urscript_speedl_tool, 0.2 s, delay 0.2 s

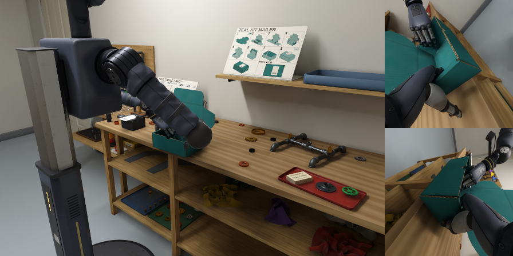R 13 560 1332, 41 77 50, -77 0 64, 17, tips 18 37 124, 21 70 125, 4 68 124, -12 65 121, -28 69 110. L -167 580 1483, 9 95 28, -84 -8 54, 94, tips 15 8 124, 22 -102 125, 4 -101 125, -13 -102 122, -28 -100 105. Base. Camera 1381, 0 33 94, 100 1 0

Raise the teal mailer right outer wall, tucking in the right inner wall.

speedl(in_tool([-0.011, 0.007, 0.010, -0.11, 0.01, 0.00]), a=5) # right
rq_move(255) # right
set_thumb([0.000, -0.005, 0.004]) # right
set_index([0.000, 0.000, 0.000]) # right
set_middle([0.000, 0.000, 0.000]) # right
set_ring([0.000, 0.000, 0.000]) # right
set_little([0.000, 0.000, 0.000]) # right
speedl(in_tool([0.000, 0.000, 0.000, 0.00, 0.00, 0.00]), a=5) # left
rq_move(51) # left
set_thumb([0.000, 0.000, 0.000]) # left
set_index([0.000, 0.000, 0.000]) # left
set_middle([0.000, 0.000, 0.000]) # left
set_ring([0.000, 0.000, 0.000]) # left
set_little([0.000, 0.000, 0.000]) # left
set_base([0.000, 0.000, 0.00])
